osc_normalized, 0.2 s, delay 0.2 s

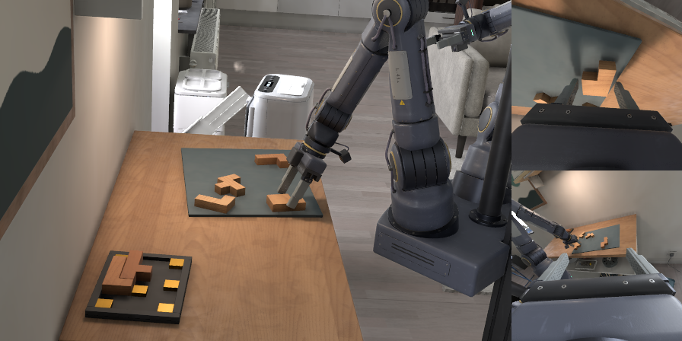R 366 -289 1132, 35 90 -27, 86 -42 -28, 110. L 335 311 847, 22 36 -91, -86 51 0, 68. Base. Camera -721 1600 1597, 62 -69 -38, -72 -69 7

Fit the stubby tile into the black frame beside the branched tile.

[0.000, 0.000, 0.000, 0.000, 0.000, 0.000, -1.00, 0.000, 0.001, -0.004, 0.000, 0.000, 0.000, 0.25, 0.000, 0.000, 0.000]
